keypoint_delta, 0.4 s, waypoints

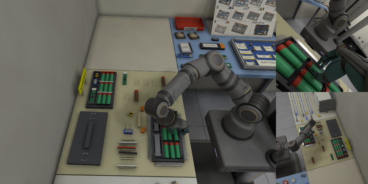R 188 729 401, 0 100 0, 100 0 0, 22, tips 13 23 104, 20 58 105, 6 57 105. Base. Camera 1558, 3 76 64, 100 -4 0

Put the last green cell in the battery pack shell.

R499450500493501500506501500t500494501i500500500m500500500 B500500500
